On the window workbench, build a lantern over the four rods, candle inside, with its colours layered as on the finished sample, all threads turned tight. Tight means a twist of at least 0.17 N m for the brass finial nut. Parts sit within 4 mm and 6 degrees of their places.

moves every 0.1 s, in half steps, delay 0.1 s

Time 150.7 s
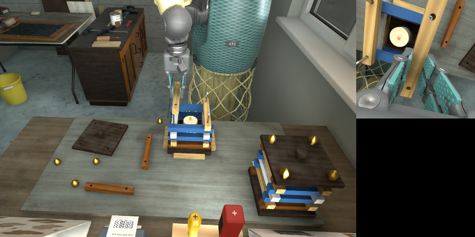C542 R500608411500600500400500505021e467471494

R496504500e488506500
R497508501e496504495
R502510501e503502492
R503510499e503504492
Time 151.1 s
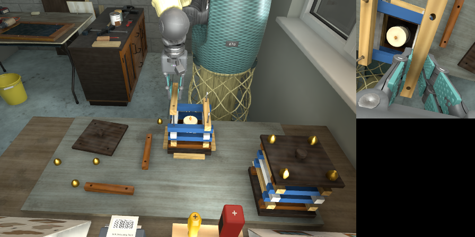C542 R498610411500600500400500505021e465472494

R502510501e503504492
R500512500e500504493
R500512500e501504491
R500508500e501502494
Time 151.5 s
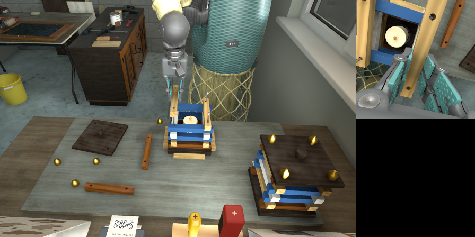C542 R499612411500600500400500505021e466472492

R502502501e501500498
hold
hold
R500502500
